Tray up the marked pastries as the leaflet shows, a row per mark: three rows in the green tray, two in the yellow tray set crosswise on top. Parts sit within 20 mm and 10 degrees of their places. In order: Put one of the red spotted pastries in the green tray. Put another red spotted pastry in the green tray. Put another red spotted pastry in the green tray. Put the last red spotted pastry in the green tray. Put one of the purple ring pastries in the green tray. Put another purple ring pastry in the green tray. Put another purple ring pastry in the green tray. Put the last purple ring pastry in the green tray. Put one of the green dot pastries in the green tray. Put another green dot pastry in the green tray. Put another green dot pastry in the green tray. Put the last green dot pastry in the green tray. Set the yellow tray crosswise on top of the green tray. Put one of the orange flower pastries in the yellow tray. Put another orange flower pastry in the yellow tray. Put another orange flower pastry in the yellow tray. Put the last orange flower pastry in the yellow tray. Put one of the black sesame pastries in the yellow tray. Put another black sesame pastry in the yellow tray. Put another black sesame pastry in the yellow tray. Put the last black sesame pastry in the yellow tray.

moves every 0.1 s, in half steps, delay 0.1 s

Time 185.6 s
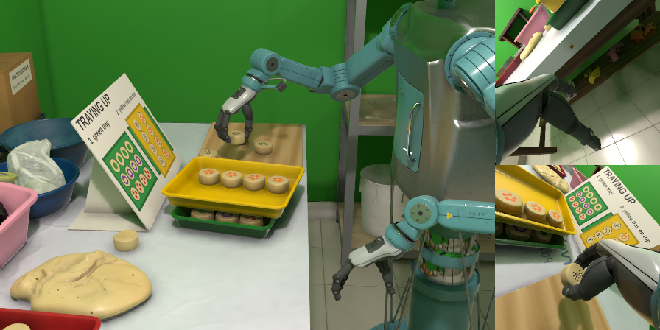C522 R495636633500600500412500452044t515516624i521575625m504575625e572615683 L563685518500600500600500503096t515512623i521394624m504394625e652622486

R522476404
R522492400
R522498398
R524500398t501509499i500494500m500496500
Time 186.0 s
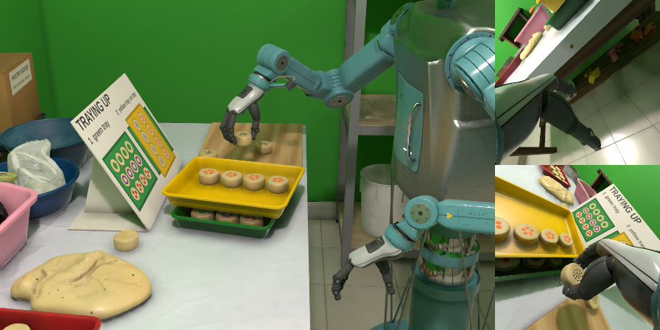C522 R499634615500600500412500452043t515517624i521574625m504575625e566618672 L563685518500600500600500503096t515512623i521394624m504394625e652622486

R525500397
R524500398
R524500398
R524498398
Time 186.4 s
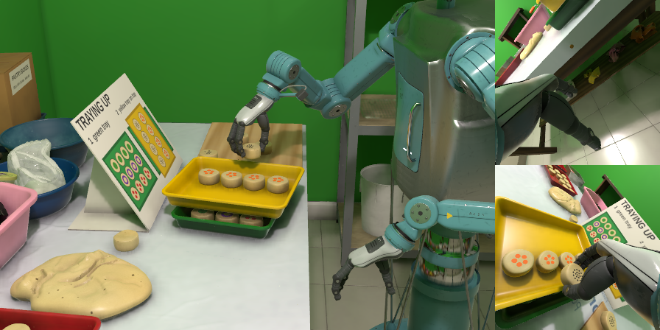C522 R505634590500600500412500452041t516517624i521573626m504574626e561621657 L563685518500600500600500503096t515512623i521394624m504394625e652622486

R524500398e476494435
R524502398e464474450
R524504400e465472448
R521506408e481484438
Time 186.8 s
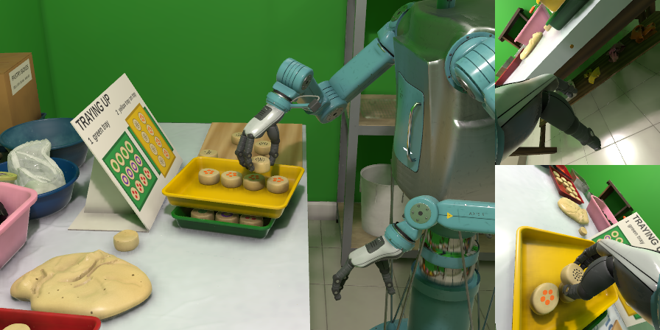C522 R510635571500600500412500452041t516518624i521573626m504574626e555618644 L563685518500600500600500503096t515512623i521394624m504394625e652622486

R519508420e494494439
R514508439
R509510463
R504510482
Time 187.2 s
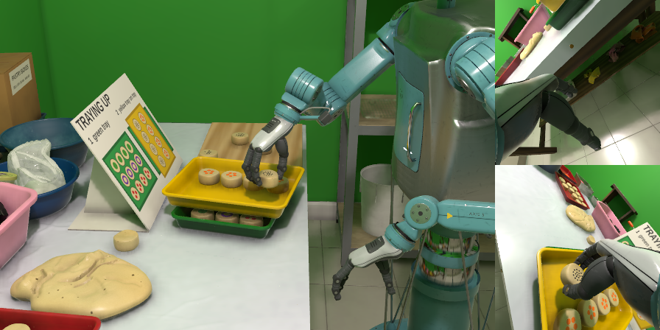C522 R513637557500600500412500452041t516518624i521573626m504573626e554617634 L563685518500600500600500503096t515512623i521394624m504394625e652622486

hold
hold
hold
R500532500
R502562501
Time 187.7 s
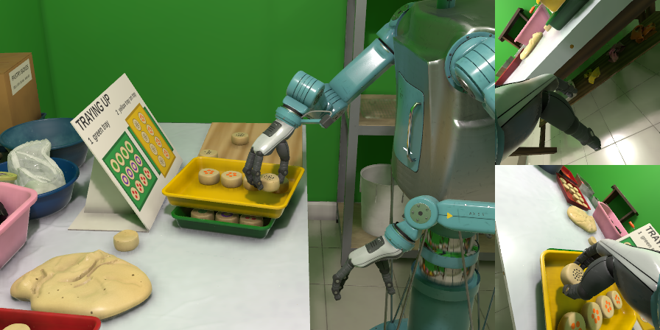C522 R513638557500600500412500452041t516518624i521573626m504573626e555618634 L563685518500600500600500503096t515512623i521394624m504394625e652622486

R502558501
R500534500
R500516500
hold
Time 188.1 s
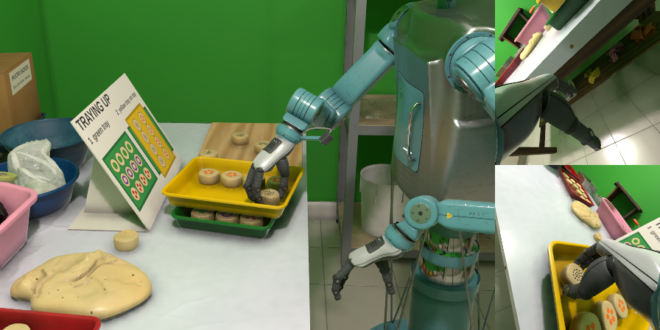C522 R513648557500600500412500452041t516518624i521573626m504573626e558621635 L563685518500600500600500503096t515512623i521394624m504394625e652622486

hold
hold
Rt500504499i500497499m500498499
Rt500499500i500499500m500499500
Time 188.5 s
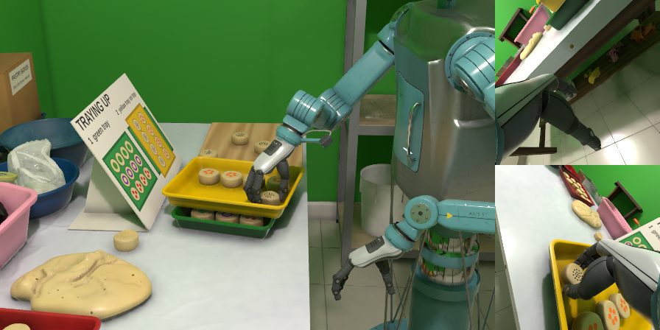C522 R513649557500600500412500452041t516518624i521573626m504573626e558621635 L563685518500600500600500503096t515512623i521394624m504394625e652622486

Ri500501500m500501500
Rt500499500i500502500m500502500
Rt500499500i500503500m500503500
Rt500498500i500503500m500503500
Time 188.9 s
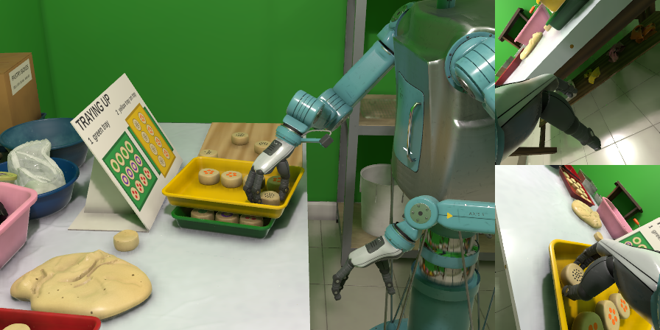C522 R514649557500600500412500452045t516515624i521575626m504575626e558621635 L563685518500600500600500503096t515512623i521394624m504394625e652622486

Rt500492500i500509500m500509500
Rt500491500i500510500m500510500
Rt500494500
Rt500498500
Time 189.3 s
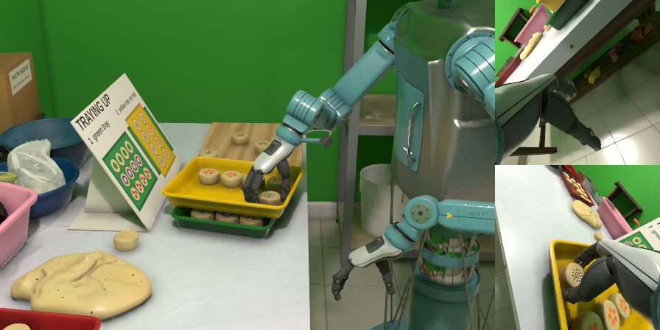C522 R513649557500600500412500452063t515507624i521585626m504585626e558621635 L563685518500600500600500503096t515512623i521394624m504394625e652622486

hold
hold
R500488500
R500464500
R494442511
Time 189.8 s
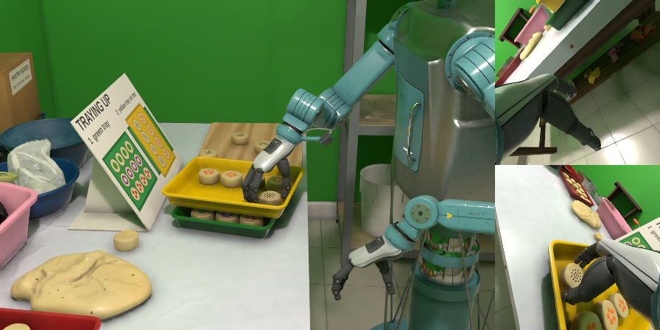C522 R513644557500600500412500452064t515507624i521586626m504586626e557620634 L563685518500600500600500503096t515512623i521394624m504394625e652622486

R486426529
R477436555
R464458579
R458482591e492486573
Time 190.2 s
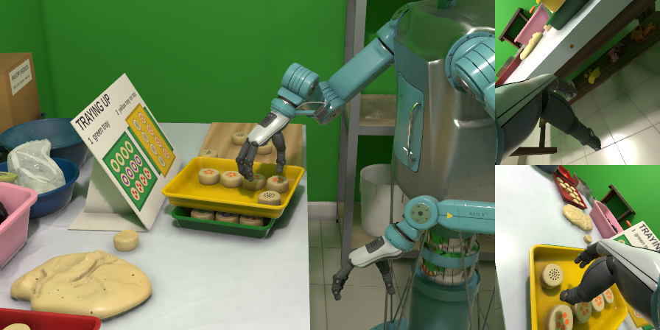C522 R508632570500600500412500452064t515507624i521586626m504586626e553616641 L563685518500600500600500503096t515512623i521394624m504394625e652622486

R457494595
R458498598
R458500598
R456500597
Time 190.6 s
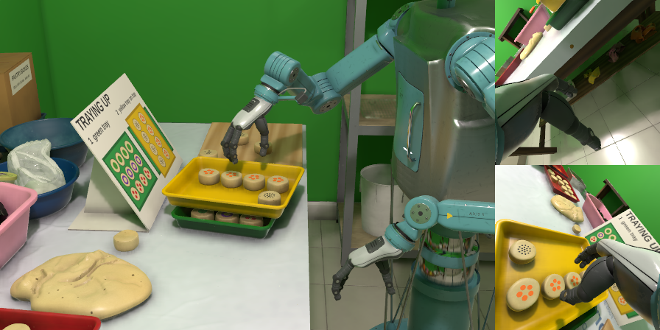C522 R498632591500600500412500452064t515507624i521586626m504586626e554614657 L563685518500600500600500503096t515512623i521394624m504394625e652622486

R457500595
R456500597
R458500598
R458502598
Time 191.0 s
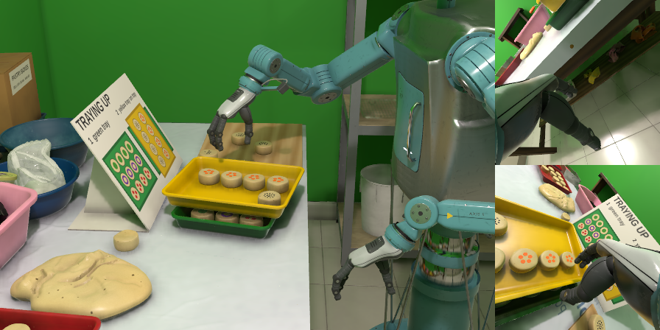C522 R489632612500600500412500452064t515507624i521586626m504586626e557611670 L563685518500600500600500503096t515512623i521394624m504394625e652622486

R459504596
R457508595
R457512595
R460524592
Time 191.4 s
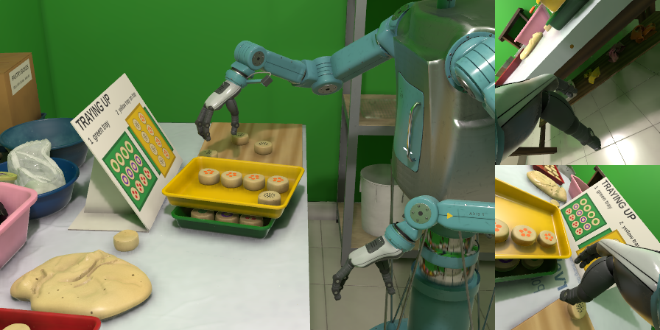C522 R480634632500600500412500452064t515507624i521586626m504586626e560607678 L563685518500600500600500503096t515512623i521394624m504394625e652622486

R462540586
R470554570
R479562548
R489556526
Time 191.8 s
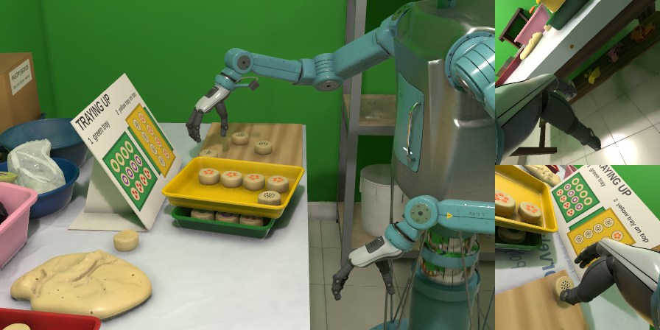C522 R474645645500600499412500452064t515507624i521586626m504586626e562607680 L563685518500600500600500503096t515512623i521394624m504394625e652622486

R495540509
R499522502
hold
R500502500
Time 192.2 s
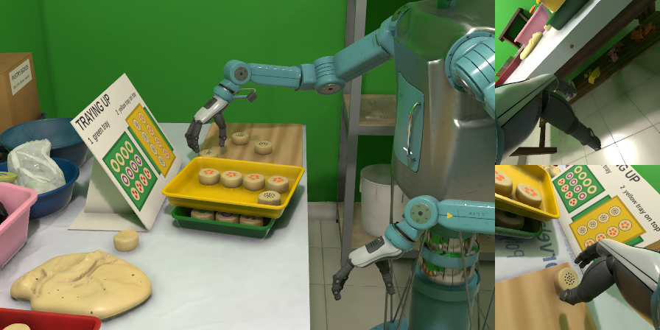C522 R474650646500600500412500452064t515507624i521586626m504586626e562609680 L563685518500600500600500503096t515512623i521394624m504394625e652622486

hold
hold
R500522500t500498500i500503500m500503500
R498542499
R498540499i500502500
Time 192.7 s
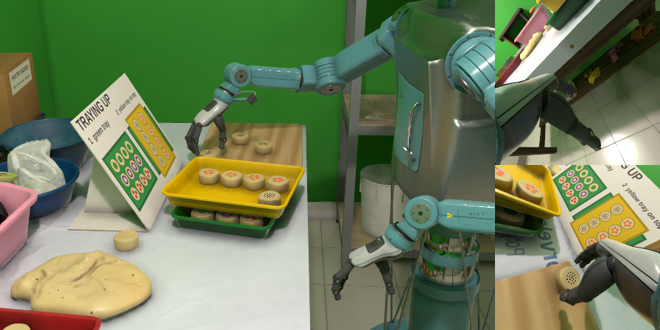C522 R474654646500600500412500452068t515506624i521588626m504588626e563610678 L563685518500600500600500503096t515512623i521394624m504394625e652622486

R500522500
hold
R500502500
hold
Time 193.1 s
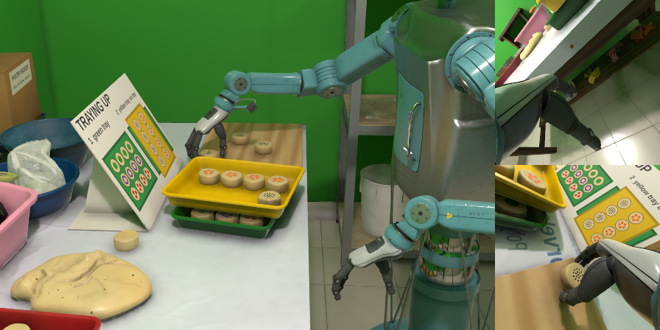C522 R474657646500600500412500452069t515505624i521589626m504589626e563611678 L563685518500600500600500503096t515512623i521394624m504394625e652622486

hold
Rt500503500i500498500m500497500
Rt500509500i500493500m500492500
Rt500512500i500489500m500488500
Rt500511500i500489500m500488500
Rt500501500i500488500m500487499
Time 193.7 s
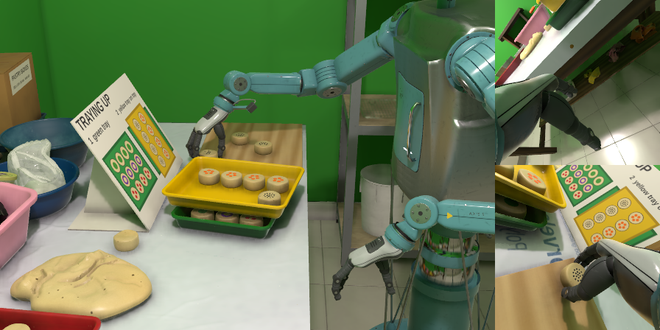C522 R473657646500600500412500452049t515514625i521578626m504578626e563611678 L563685518500600500600500503096t515512623i521394624m504394625e652622486

Ri500499500m500499499
Rt500506499i500499499m500500499
Rt500513499i499499499
R500496500
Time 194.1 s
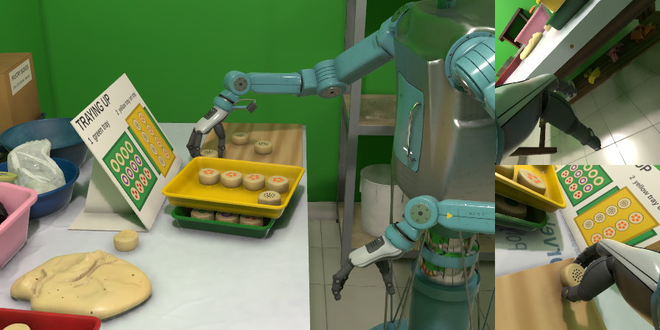C522 R474657646500600500412500452048t515515624i521578625m504578626e563611678 L563685518500600500600500503096t515512623i521394624m504394625e652622486

R500476500t500510499i500494499m500495499
R501452498i500493499
R504426489m500494499
R507412475t501509499
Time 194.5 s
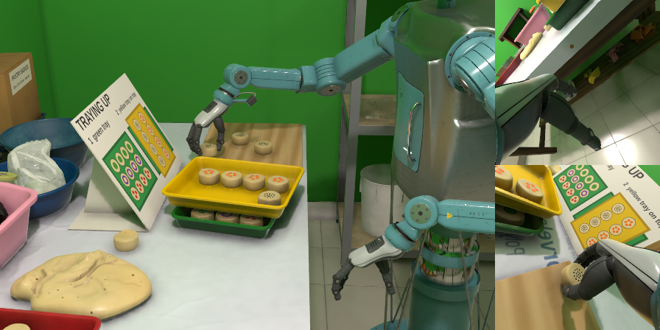C522 R474648645500600500412500452045t515516624i521577625m504577625e562608679 L563685518500600500600500503096t515512623i521394624m504394625e652622486

R515420450
R521440427
R526468412
R529486404
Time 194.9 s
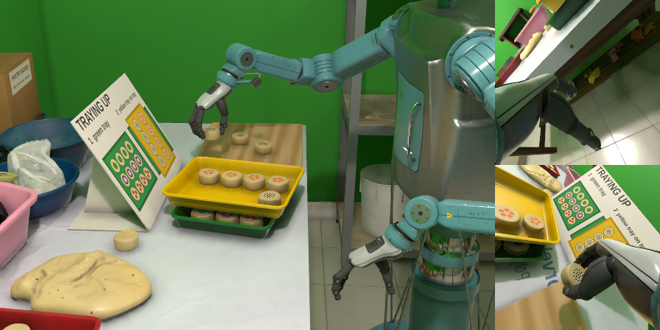C522 R478635631500600500412500452043t515517624i521576625m504575625e559607677 L563685518500600500600500503096t515512623i521394624m504394625e652622486

R530496400
R531500398t500509499i500494500e483512458
R531500398
R530500400
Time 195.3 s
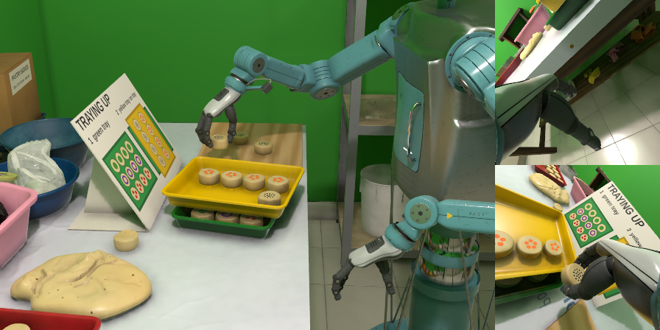C522 R485634609500600500412500452042t515518624i521575625m504575625e555610668 L563685518500600500600500503096t515512623i521394624m504394625e652622486

R530500400
R528500400
R528500400
R530500400t501510499i500494499m500495500
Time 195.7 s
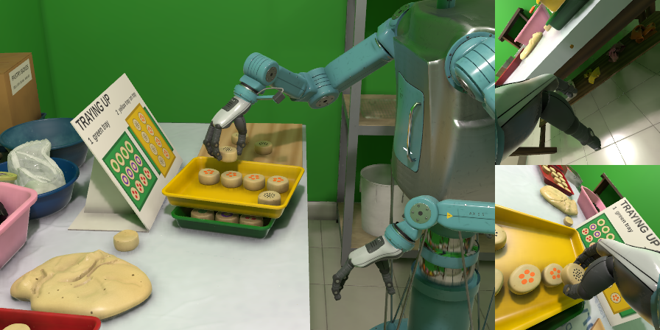C522 R491634588500600500412500452041t515518624i521575626m504575625e552612654 L563685518500600500600500503096t515512623i521394624m504394625e652622486

R530502400
R529504404
R525506415
R522510431
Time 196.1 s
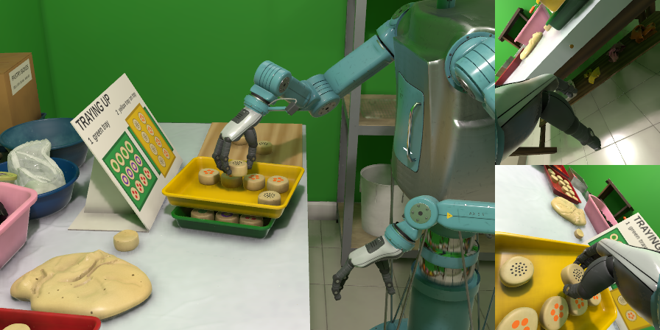C522 R497635566500600500412500452040t515519625i521574625m504574626e551613639 L563685518500600500600500503096t515512623i521394624m504394625e652622486

R514512454
R508512475
R504506489
hold
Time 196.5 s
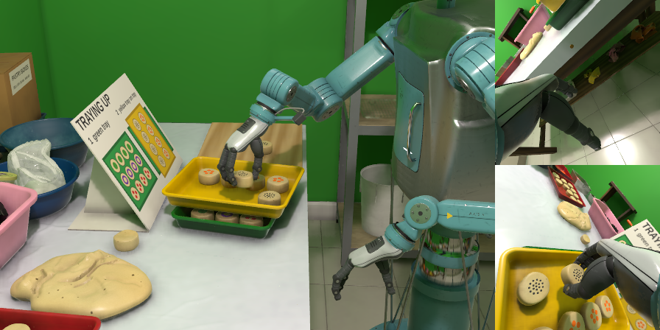C522 R499637561500600500412500452040t515519625i521574625m504574626e551614634 L563685518500600500600500503096t515512623i521394624m504394625e652622486

R500500500
hold
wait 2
R500532500
R502562501
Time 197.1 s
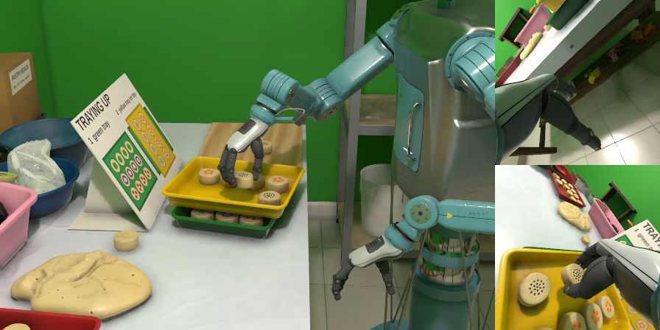C522 R499640561500600500412500452040t515519625i521574625m504574626e552614634 L563685518500600500600500503096t515512623i521394624m504394625e652622486

R502558501
R500534500
R500516500
hold
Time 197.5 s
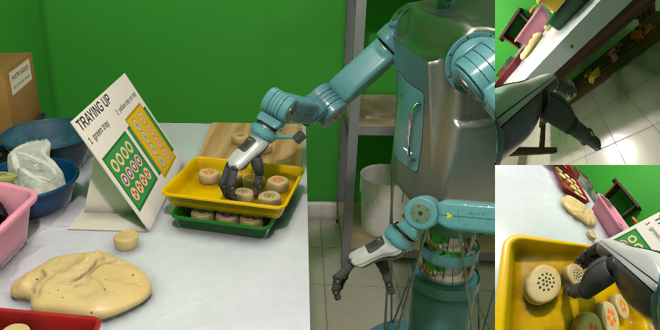C522 R499649561500600500412500452040t515519625i521574625m504574626e555618635 L563685518500600500600500503096t515512623i521394624m504394625e652622486

hold
hold
Rt501504499i500497499m500498499
Rt500499500i500499500m500499500
Ri500501500m500501500
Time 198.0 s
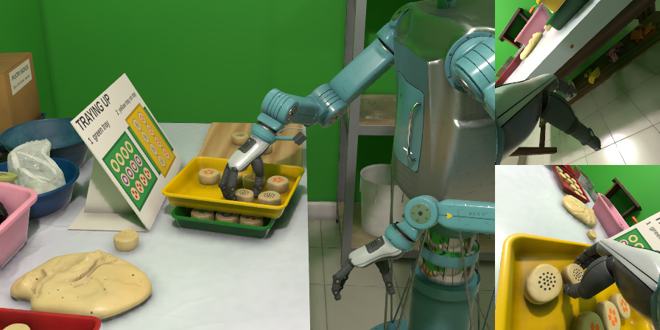C522 R499649561500600500412500452040t515518624i521574625m504573626e555618635 L563685518500600500600500503096t515512623i521394624m504394625e652622486

Rt500499500i500502500m500502500
Rt500499500i500503500m500503500
Rt500498500i500503500m500503500
Rt500492500i500508500m500509500
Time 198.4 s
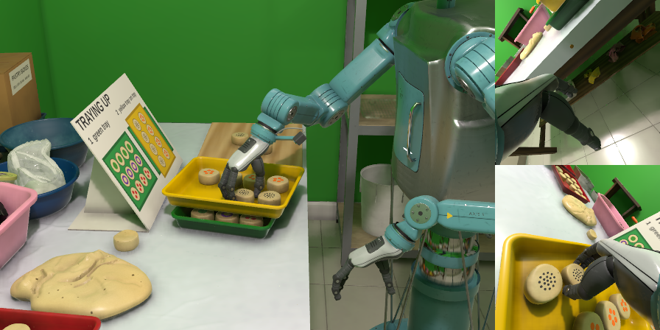C522 R499649561500600500412500452047t515515625i521578625m504577626e555618635 L563685518500600500600500503096t515512623i521394624m504394625e652622486

Rt500491500i500509500m500510499
hold
hold
hold
